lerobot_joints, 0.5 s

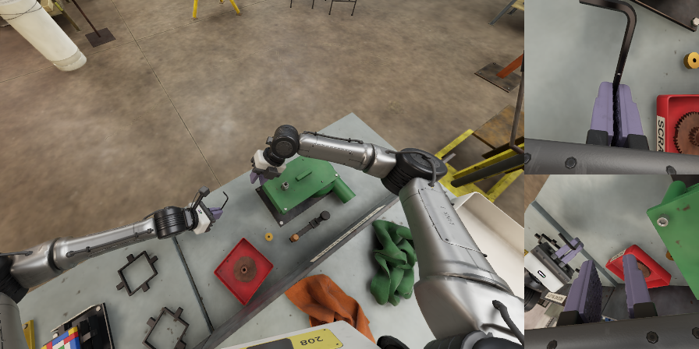R joints 66 33 -79 103 93 -68 -113, 465 -39 207, -18 50 -84, -12 -86 -49, 24. L joints 65 53 -105 122 48 -31 27, 393 126 113, 22 -61 -76, -85 -51 15, 4. Torso joints 406. Base. Camera 220 -11 753, 42 -8 -90, -18 -98 0
{"right_j1.pos": 65.8, "right_j2.pos": 33.5, "right_j3.pos": -79.1, "right_j4.pos": 102.8, "right_j5.pos": 93.0, "right_j6.pos": -68.3, "right_j7.pos": -113.1, "right_grip.pos": 26, "left_j1.pos": 64.6, "left_j2.pos": 53.5, "left_j3.pos": -104.5, "left_j4.pos": 122.4, "left_j5.pos": 47.7, "left_j6.pos": -30.7, "left_j7.pos": 27.0, "left_grip.pos": 4, "t1.pos": 406.0, "forward.pos": 0.0, "left.pos": 0.0, "turn_left.pos": 0.0}

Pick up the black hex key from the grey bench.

{"right_j1.pos": 58.9, "right_j2.pos": 25.5, "right_j3.pos": -78.0, "right_j4.pos": 102.3, "right_j5.pos": 91.5, "right_j6.pos": -59.1, "right_j7.pos": -133.1, "right_grip.pos": 26, "left_j1.pos": 65.8, "left_j2.pos": 55.5, "left_j3.pos": -107.4, "left_j4.pos": 123.7, "left_j5.pos": 43.9, "left_j6.pos": -24.1, "left_j7.pos": 15.7, "left_grip.pos": 0, "t1.pos": 407.2, "forward.pos": 0.0, "left.pos": 0.0, "turn_left.pos": 0.0}
